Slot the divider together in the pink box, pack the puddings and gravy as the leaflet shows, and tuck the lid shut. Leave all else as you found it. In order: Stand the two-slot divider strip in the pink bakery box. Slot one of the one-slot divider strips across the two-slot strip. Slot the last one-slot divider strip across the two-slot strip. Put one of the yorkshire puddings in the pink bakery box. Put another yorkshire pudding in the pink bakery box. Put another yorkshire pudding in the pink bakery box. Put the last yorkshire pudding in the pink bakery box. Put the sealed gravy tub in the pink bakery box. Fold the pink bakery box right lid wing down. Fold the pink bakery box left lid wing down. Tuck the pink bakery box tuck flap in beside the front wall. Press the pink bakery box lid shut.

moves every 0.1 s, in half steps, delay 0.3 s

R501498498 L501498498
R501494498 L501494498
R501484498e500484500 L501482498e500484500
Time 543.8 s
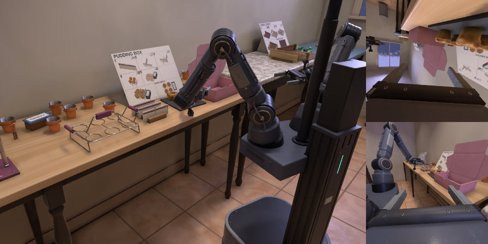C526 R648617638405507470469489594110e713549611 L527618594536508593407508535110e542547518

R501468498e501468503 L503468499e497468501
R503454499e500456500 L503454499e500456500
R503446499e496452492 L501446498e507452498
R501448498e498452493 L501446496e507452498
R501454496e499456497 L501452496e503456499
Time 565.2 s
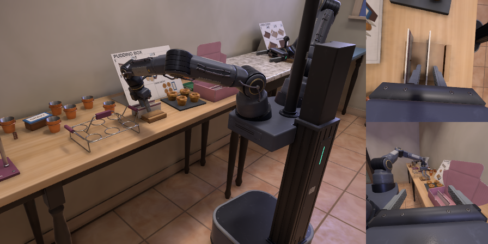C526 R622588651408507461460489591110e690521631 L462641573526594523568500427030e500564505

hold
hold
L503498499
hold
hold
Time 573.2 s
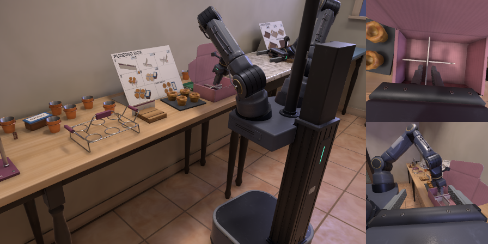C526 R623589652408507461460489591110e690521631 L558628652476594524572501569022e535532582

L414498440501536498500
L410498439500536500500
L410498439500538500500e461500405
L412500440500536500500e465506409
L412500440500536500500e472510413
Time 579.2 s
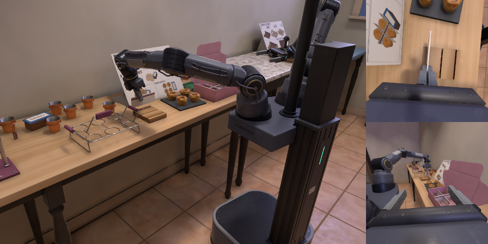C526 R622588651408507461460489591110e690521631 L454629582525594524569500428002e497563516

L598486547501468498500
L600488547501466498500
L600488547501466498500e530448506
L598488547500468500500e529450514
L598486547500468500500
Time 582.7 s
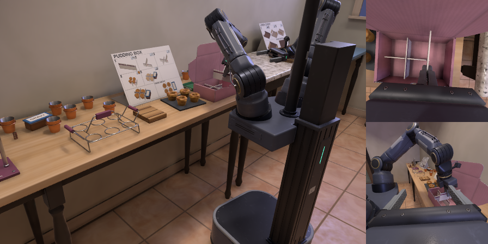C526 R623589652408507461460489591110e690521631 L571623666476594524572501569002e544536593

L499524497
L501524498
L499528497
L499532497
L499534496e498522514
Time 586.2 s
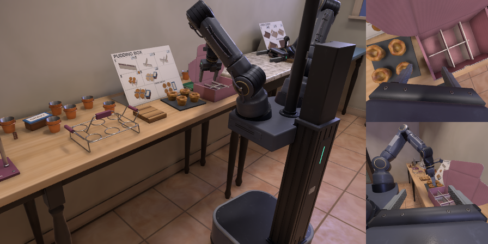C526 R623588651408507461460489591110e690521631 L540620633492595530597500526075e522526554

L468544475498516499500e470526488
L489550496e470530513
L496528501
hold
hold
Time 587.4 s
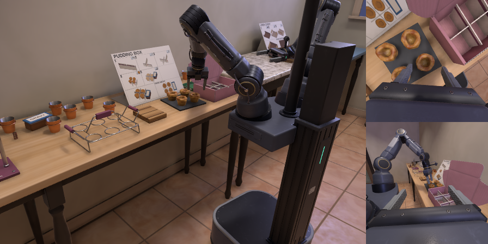C526 R623588651408507461460489591110e690521631 L526628620499596529600500504075e515530538

L494516504
L489532509
L490538511
L495532509
L498530508
L500526506
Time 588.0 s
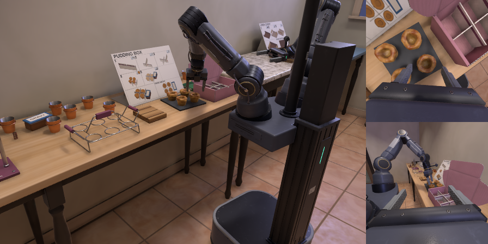C526 R623588651408507461460489591110e690521631 L524632621499596529600500504075e513532540

L501516504
hold
hold
L501498498502500501473
hold
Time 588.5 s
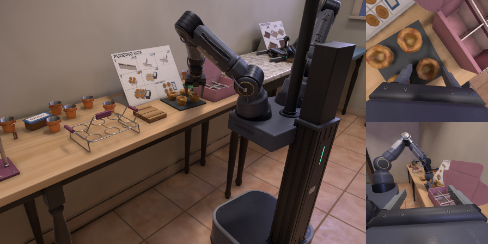C526 R623588651408507461460489591110e690521631 L523639624499596529600500504075e510536545

hold
hold
hold
hold
hold
hold
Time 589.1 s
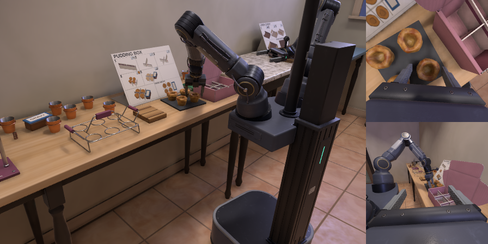C526 R623588651408507461460489591110e690521631 L523639624499596530600500504075e510536545

hold
hold
hold
hold
L503472499
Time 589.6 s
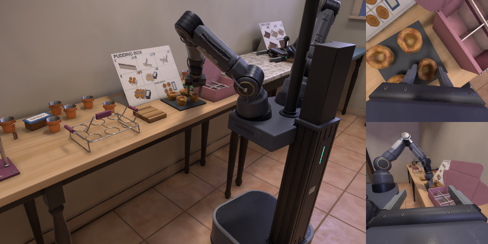C526 R623588651408507461460489591110e690521631 L523639624499596530600500504051e510536545

L505444504
L513430519497502503500
L522436535494502504500e513488519
L534438557494500506500e512496546
L543442569492498506500
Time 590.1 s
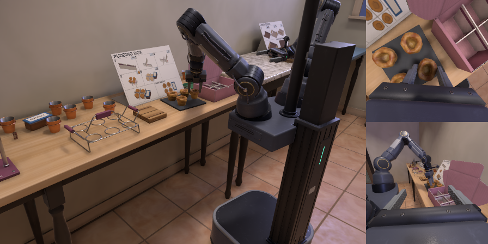C526 R623588651408507461460489591110e690521631 L524632624498596530600501504050e512533543

L551452576491500508500
L555466575493500508500
L557488571493500508500
L554506566494500506500
L527534553e512536573
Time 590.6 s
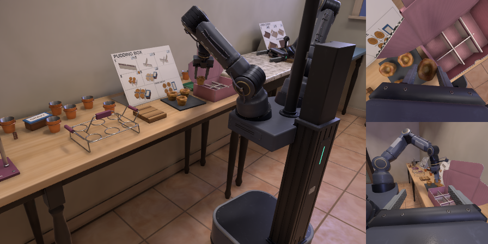C526 R623589651408507461460489591110e690521631 L534618641493597522600507503050e517532556

L499548535499500502500e497540549
L490538518
hold
L499500497
hold
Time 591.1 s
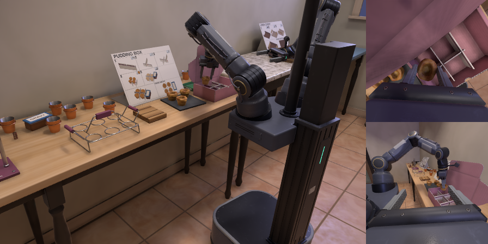C526 R623589652408507461460489591110e690521631 L542624655489598518599511503050e521538576

hold
hold
L497516501
L494532504
L494540504500502500500
L495534503
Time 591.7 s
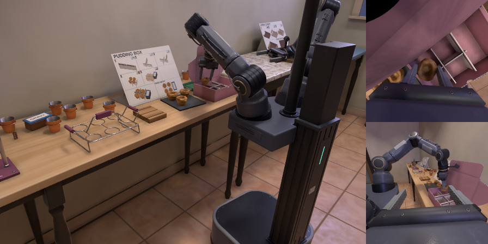C526 R623589651408507461460489591110e690521631 L541625656489598519599511503050e521540576

L498530499
L498524499
L499522497
L499522497
L499522497
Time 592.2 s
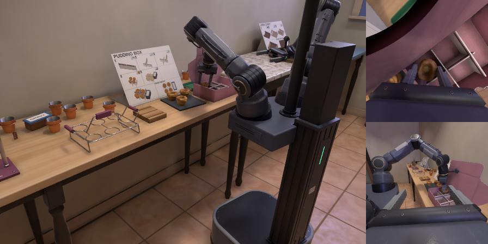C526 R623589652408507461460489591110e690521631 L540633657489598519599511502050e520544580

L501520498
hold
hold
L501500498
hold
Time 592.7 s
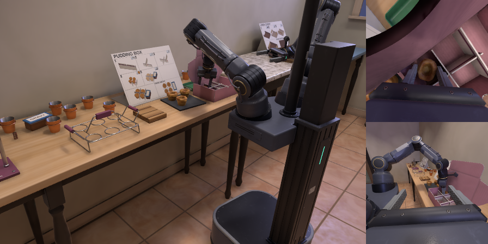C526 R623589651408507461460489591110e690521631 L540640657489598519599511502050e520546582

hold
hold
L499500497500500500512
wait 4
L501498498
L501486498
L501466498e499490489
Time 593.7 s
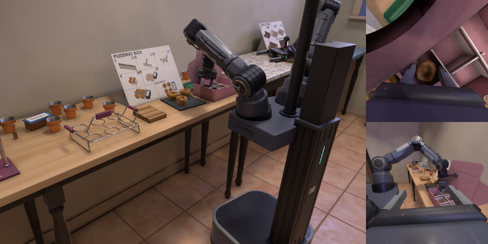C526 R623589652408507461460489591110e690521631 L540640657489598519599511502062e520547582

L504444495e500480481
L508430490e504472476
L506430477500498500500
L501436458503492499500
L484456440503484499514
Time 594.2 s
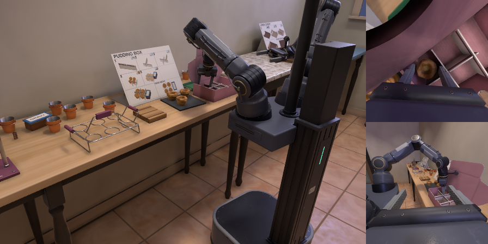C526 R623589652408507461460489591110e690521631 L540634657489598519599511502062e520544580

L460476424505476497500
L441492416506470496500
L434496411508466496500e491468411
L437496414508468496500
L437496414505468497500
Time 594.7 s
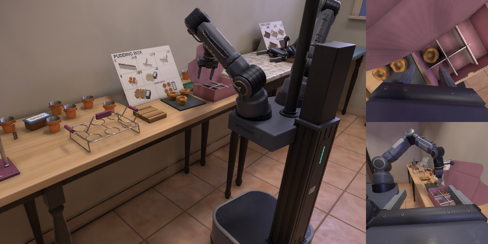C526 R623589652408507461460489591110e690521631 L538621646488597520599510512066e520533566

L437496414505468497500
L437496414506468496500
L441500418508470496500
L443504423507472498500
L453520443504478499500
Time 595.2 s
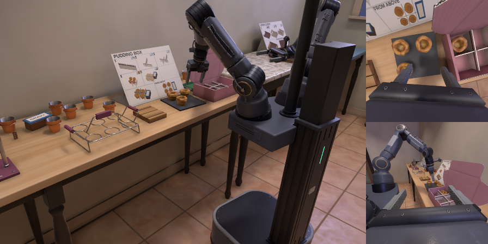C526 R623588651408507461460489591110e690521631 L521620623485596522591505542076e521524543

L467544472503488499500e479516499
L483550494
L494528500500498500500
hold
hold
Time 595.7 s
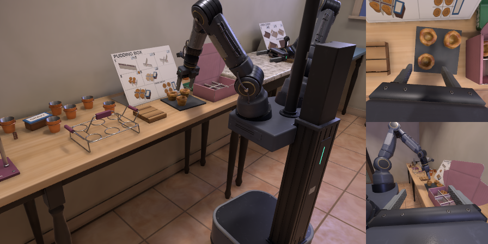C526 R623588651408507461460489591110e690521631 L508625607482596523580500560076e524521532

hold
L499516502
L496532505
L496538507
L494532504
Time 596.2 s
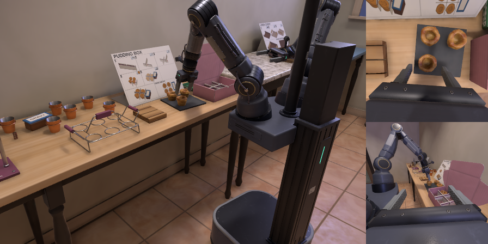C526 R623588651408507461460489591110e690521631 L507628607482596523580500561076e522523533

L494528504
L496526505
L497516501
L500504500
hold
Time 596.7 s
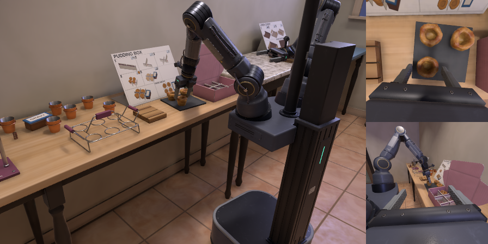C526 R623588651408507461460489591110e690521631 L506637609482596523580500560076e517527539

L501498498500500500473
hold
hold
hold
hold
hold
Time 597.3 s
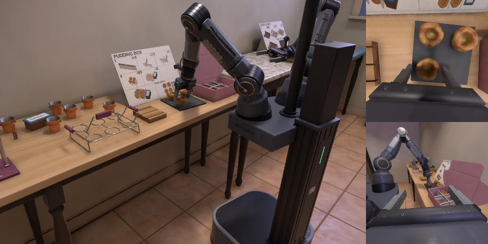C526 R623588651408507461460489591110e690521631 L505639610482596523580500560073e516528540

hold
hold
hold
L502472501
L503448503500502500500
